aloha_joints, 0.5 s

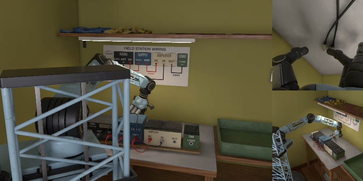R joints 26 76 -48 54 -109 -70 -13, 771 -588 36, 28 15 -95, -49 87 0, 56, tips 0 -41 164, 30 125 156, 0 39 166, -30 125 157. Torso joints 540. Base. Camera -719 98 636, 88 -40 -24, -41 -91 1
[0.456, 1.329, -0.831, 0.937, -1.905, -1.226, -0.222, 0.37, 0.000, -0.041, 0.164, 0.030, 0.125, 0.156, 0.000, 0.039, 0.166, -0.030, 0.125, 0.157, 0.540, 0.000, 0.000, 0.000]

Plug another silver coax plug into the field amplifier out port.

[0.464, 1.349, -0.826, 0.911, -1.909, -1.243, -0.209, 0.37, 0.000, -0.041, 0.164, 0.030, 0.125, 0.156, 0.000, 0.039, 0.166, -0.030, 0.126, 0.156, 0.540, 0.000, 0.000, 0.000]
